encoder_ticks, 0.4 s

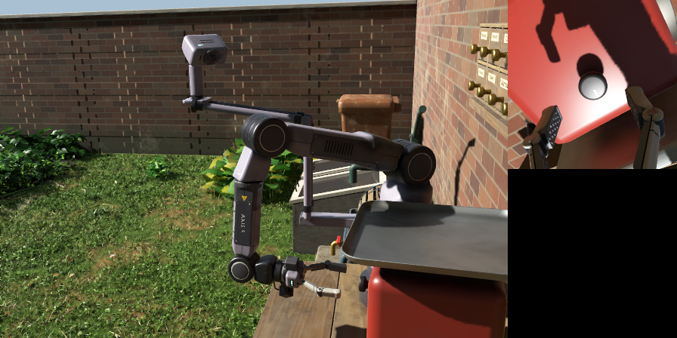R joints 57 70 106 -142 -91 21, 235 -140 151, 10 99 -5, -94 11 32, 60. Camera 1250 -80 655, -94 -21 -26, -21 98 -3
2702,2839,3251,434,1013,2291,60

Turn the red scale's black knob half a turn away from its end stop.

2703,2863,3245,436,996,2299,60
